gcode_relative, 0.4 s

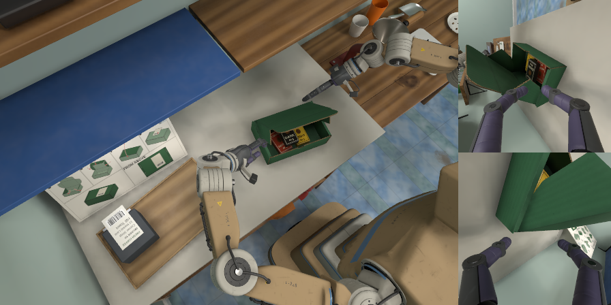R 567 -84 956, 21 73 -65, -22 68 70, 80, tips 0 -48 146, 0 48 146. L 496 191 990, 5 -80 -60, -11 59 -80, 22, tips 0 20 145, 0 -19 146. Base. Camera 249 485 1874, 31 -22 -93, -57 -82 0

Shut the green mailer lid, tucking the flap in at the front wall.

T1 G91 G1 X14.5 Y58.2 Z-3.9 A0.0 B0.0 C0.0 S79.7
T2 G91 G1 X-13.5 Y-9.7 Z55.8 A-8.4 B29.1 C8.5 S22.4
